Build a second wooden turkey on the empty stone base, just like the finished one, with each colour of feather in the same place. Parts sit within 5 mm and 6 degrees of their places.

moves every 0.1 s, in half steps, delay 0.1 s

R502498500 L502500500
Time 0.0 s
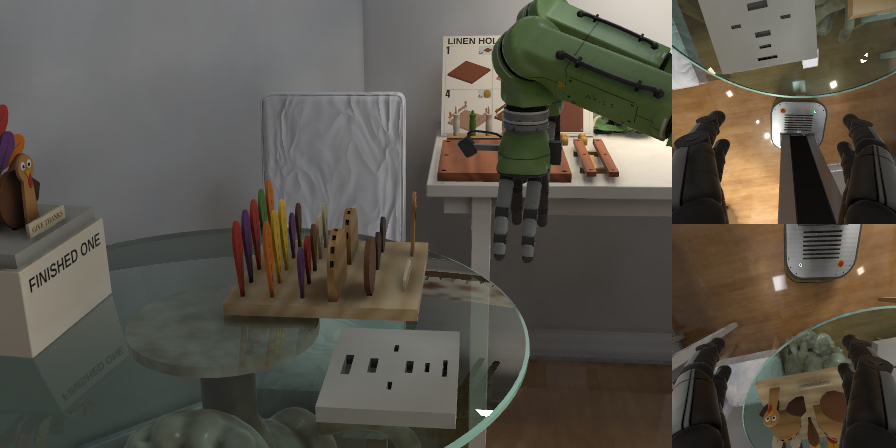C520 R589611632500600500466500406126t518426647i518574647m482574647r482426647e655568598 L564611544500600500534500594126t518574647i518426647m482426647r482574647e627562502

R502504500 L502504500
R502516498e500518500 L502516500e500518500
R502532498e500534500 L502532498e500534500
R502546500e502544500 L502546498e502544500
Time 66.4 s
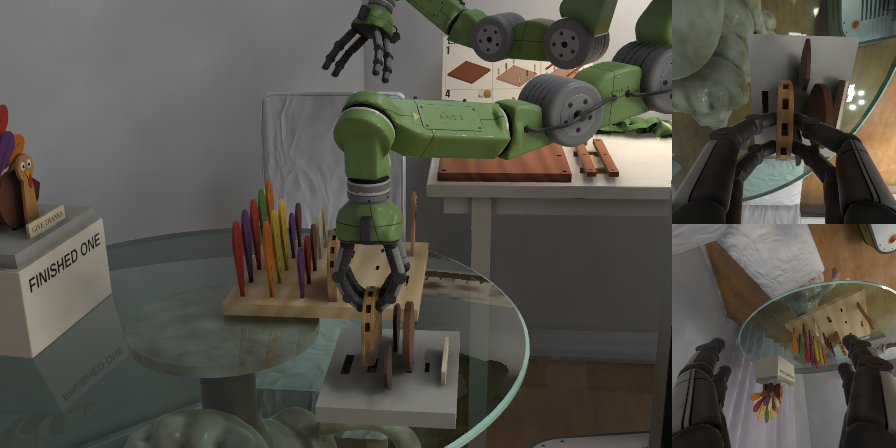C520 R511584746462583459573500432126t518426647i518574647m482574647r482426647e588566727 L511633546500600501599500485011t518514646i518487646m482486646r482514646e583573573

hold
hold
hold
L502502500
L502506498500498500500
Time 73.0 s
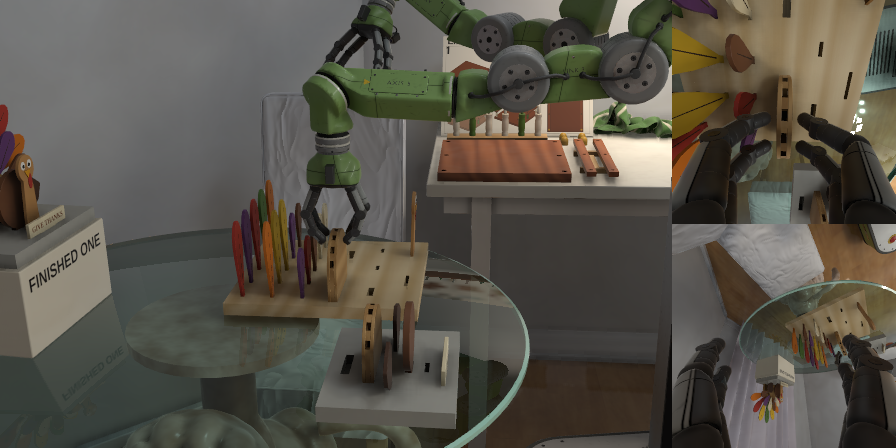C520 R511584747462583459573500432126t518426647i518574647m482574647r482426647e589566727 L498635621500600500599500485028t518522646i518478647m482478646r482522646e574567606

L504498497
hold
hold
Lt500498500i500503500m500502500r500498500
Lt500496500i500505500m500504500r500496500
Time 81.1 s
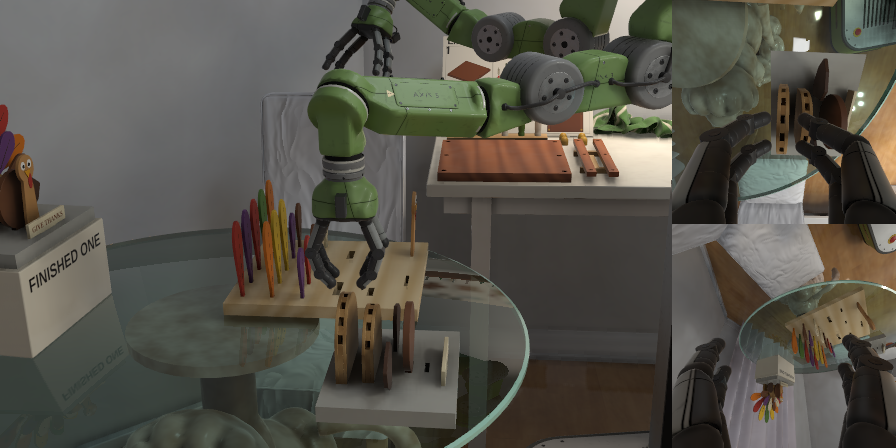C520 R511584746462583459573500432126t518426647i518574647m482574647r482426647e588566727 L503627552501600501599499486029t518522646i518478647m482478646r482522647e576565575

L533488595
L533490600500500502500
L534490602
L534492604e532510542
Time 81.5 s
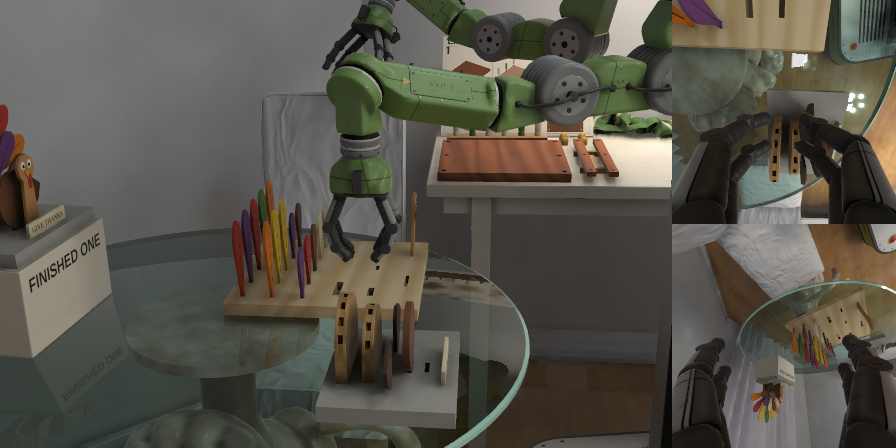C520 R511584747462583459573500432126t518426647i518574647m482574647r482426647e588566727 L510624574499600500599501486029t518522646i518478647m482478646r482522647e585568585

L534494604e530512540
L534494602502502500500e529508539
L534494602
L536494604
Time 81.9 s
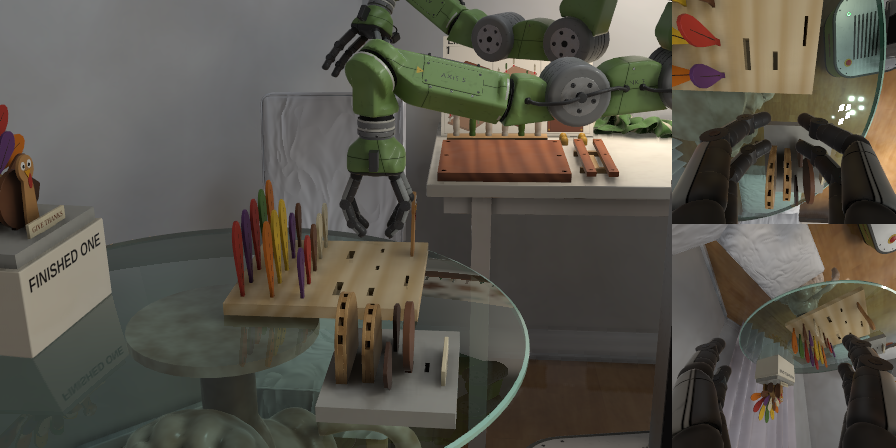C520 R511584747462583459573500432126t518426647i518574647m482574647r482426647e588566727 L516622596499600500599501485029t518522646i518478647m482478646r482522647e593570593

L536494604
L534494602
L534494602500500502500
L533496600
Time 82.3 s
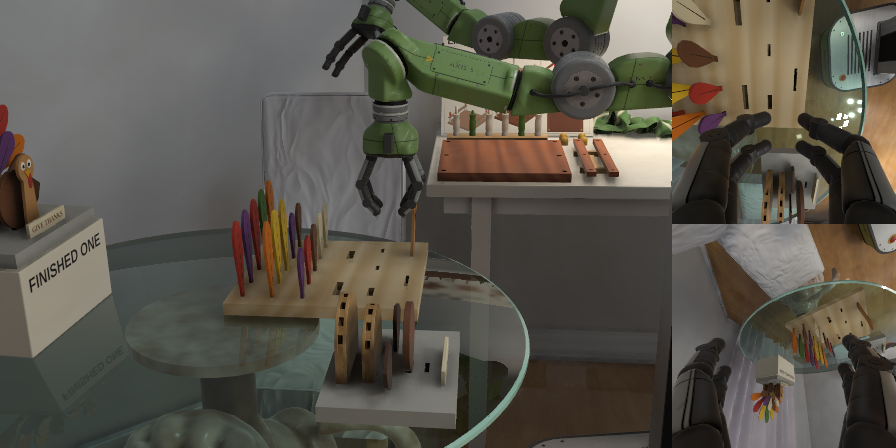C520 R511584747462583459573500432126t518426647i518574647m482574647r482426647e588566727 L522621616499600500599501485029t518522646i518478647m482478646r482522647e598569601

L533496600502502500500
L533496600502502500500
L533496600
L533500599
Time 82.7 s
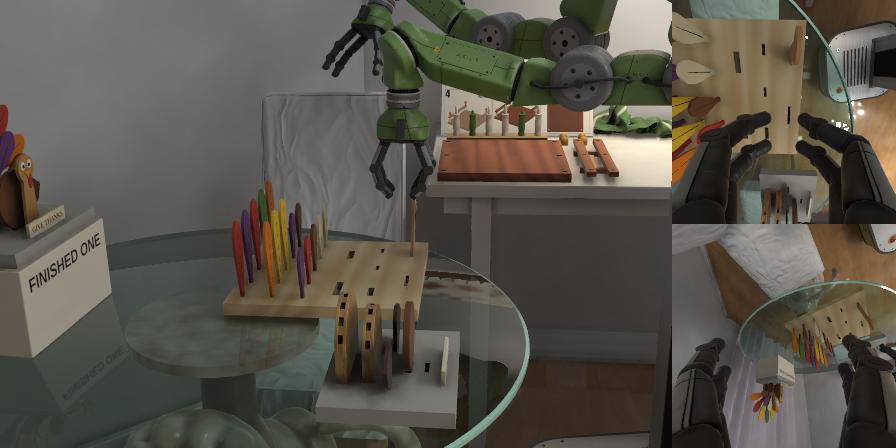C520 R511584747462583459573500432126t518426647i518574647m482574647r482426647e588566727 L530621641498600500599502484029t518522646i518478647m482478646r482522647e601568608

L530502591
L526506573e498502531
L519512554e499508522
L512520531
